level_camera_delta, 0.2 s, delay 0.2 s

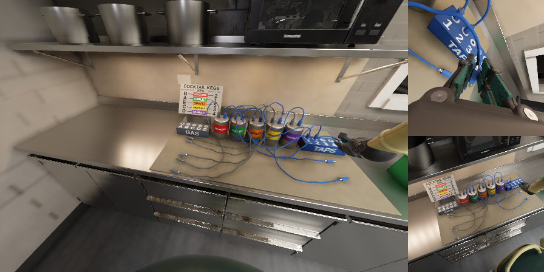R 715 453 536, 40 53 75, 79 -62 1, 18. Base. Camera 603, 0 60 80, 100 0 0

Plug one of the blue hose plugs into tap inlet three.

R502493510533506513482 B500500500
